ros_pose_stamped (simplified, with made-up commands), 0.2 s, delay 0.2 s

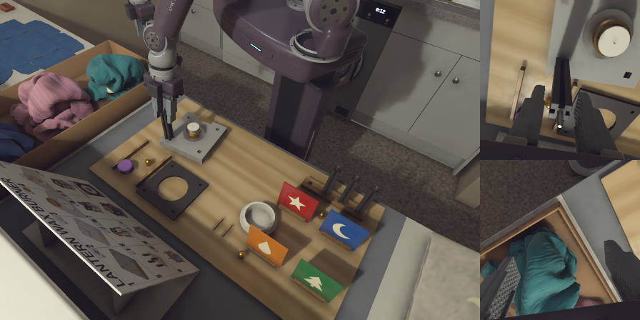R 313 -289 206, 0 0 -100, 0 100 0, 94. L 394 -11 131, 15 9 -98, -48 88 1, 34. Base. Camera 595 617 720, -39 -50 -78, -83 56 6
right_pose: {position: {x: 0.3129, y: -0.2891, z: 0.2057}, orientation: {x: 0.000, y: -1.000, z: 0.000, w: 0.001}}
right_gripper: {position: 0.0940}
left_pose: {position: {x: 0.3937, y: -0.0115, z: 0.1312}, orientation: {x: -0.245, y: 0.966, z: 0.027, w: 0.084}}
left_gripper: {position: 0.0343}
base: {forward: 0.0000, left: 0.0000, turn_left: 0.000}

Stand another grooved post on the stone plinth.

right_pose: {position: {x: 0.3127, y: -0.2889, z: 0.2058}, orientation: {x: 0.000, y: -1.000, z: 0.001, w: 0.000}}
left_pose: {position: {x: 0.3936, y: -0.0103, z: 0.1728}, orientation: {x: -0.240, y: 0.967, z: 0.026, w: 0.085}}
base: {forward: 0.0002, left: 0.0000, turn_left: 0.000}
